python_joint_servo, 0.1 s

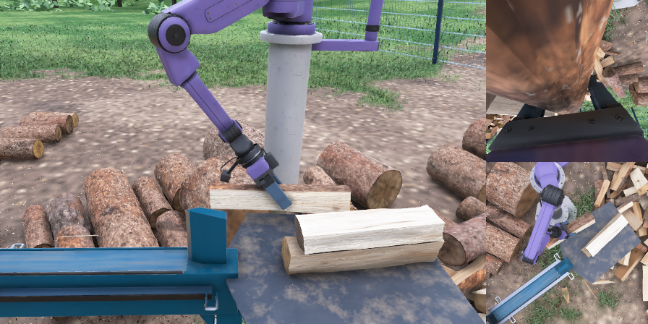R joints 21 38 108 109 -79 -29 -81, 232 -27 611, 19 63 -76, -98 5 -20, 73. Camera 988 -161 1091, -89 4 -45, 3 100 2
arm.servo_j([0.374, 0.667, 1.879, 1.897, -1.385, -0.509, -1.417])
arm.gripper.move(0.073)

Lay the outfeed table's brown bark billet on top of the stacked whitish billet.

arm.servo_j([0.338, 0.667, 1.739, 2.071, -1.363, -0.529, -1.433])
arm.gripper.move(0.063)
